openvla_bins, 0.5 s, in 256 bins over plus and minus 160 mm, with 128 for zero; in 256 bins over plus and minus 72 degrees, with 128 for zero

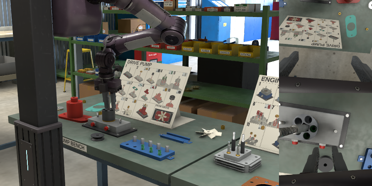R -127 54 1710, 7 93 35, 88 11 -47, 26. L -45 -430 1916, 1 97 23, -74 -15 66, 110. Base. Camera 574, -1 -97 -23

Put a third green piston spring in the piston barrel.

176 157 49 128 145 132 60 129 128 127 128 128 128 255 128 128 128
